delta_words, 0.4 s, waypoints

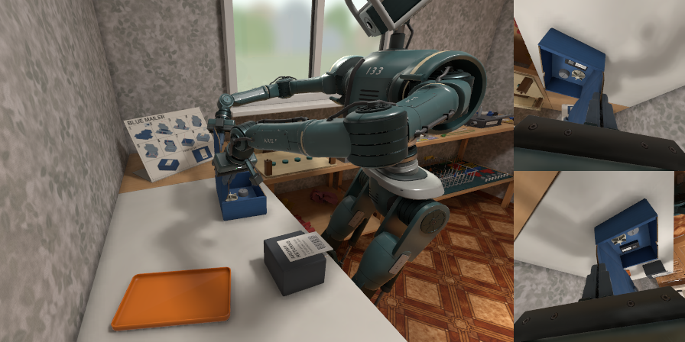R -166 325 1001, -12 78 -61, 99 5 -13, 2. L -100 328 700, -34 79 51, -87 -5 -50, 2. Base. Camera 495, -1 40 92, 100 3 0

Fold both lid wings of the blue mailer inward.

R right 25 down 5 near 5 tipnear 3 cw 25 tipleft 3 close 1 L right 20 down 5 away 15 tipaway 1 ccw 26 tipleft 3 close 2 B500500500
